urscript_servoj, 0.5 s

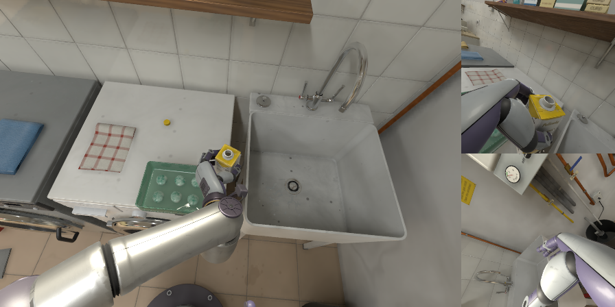R joints -58 -1 130 97 -83 35, 365 -159 1157, 98 17 -13, 11 -92 -39, 106, tips 16 -12 136, 28 115 137, 6 116 138, -18 116 134. L joints -32 43 82 89 -61 -9, 660 51 1027, 81 -22 -55, -27 -96 -1, 49, tips 18 -18 137, 25 -84 138, 6 -83 138, -15 -82 133. Camera 392 -26 1593, 46 12 -88, 37 -93 6
servoj([-1.0199, -0.0133, 2.2657, 1.6962, -1.4554, 0.6061]) # right
rq_move(0) # right
set_thumb([0.016, -0.012, 0.136]) # right
set_index([0.028, 0.115, 0.137]) # right
set_middle([0.006, 0.116, 0.138]) # right
set_ring([-0.018, 0.116, 0.134]) # right
servoj([-0.5574, 0.7551, 1.4237, 1.5527, -1.0641, -0.1577]) # left
rq_move(136) # left
set_thumb([0.018, -0.018, 0.137]) # left
set_index([0.025, -0.084, 0.138]) # left
set_middle([0.006, -0.083, 0.138]) # left
set_ring([-0.015, -0.082, 0.133]) # left

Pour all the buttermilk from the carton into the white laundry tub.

servoj([-1.0204, -0.0123, 2.2648, 1.6972, -1.4570, 0.6063]) # right
servoj([-0.5189, 0.6184, 1.5882, 1.6467, -1.4135, 0.0033]) # left
rq_move(172) # left
set_thumb([0.021, -0.053, 0.128]) # left
set_index([0.024, -0.066, 0.135]) # left
set_middle([0.005, -0.071, 0.135]) # left
set_ring([-0.015, -0.078, 0.133]) # left
